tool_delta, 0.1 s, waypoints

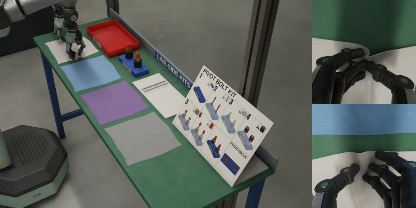R -439 1204 1873, 0 100 0, -86 0 -50, 15, tips 0 -17 145, 23 28 146, 0 15 148, -23 2 147. L -531 1206 2037, 0 100 0, 85 0 52, 0, tips 0 12 141, 23 -8 143, 0 0 146, -23 -3 142. Base. Camera 1224, 0 64 77, 100 0 0

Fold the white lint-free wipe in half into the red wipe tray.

R500498503500500499491t500509499i500501500m500499499r500500500 L501500502501500501500t500489496i500503500m500510495r500503500 B500500500
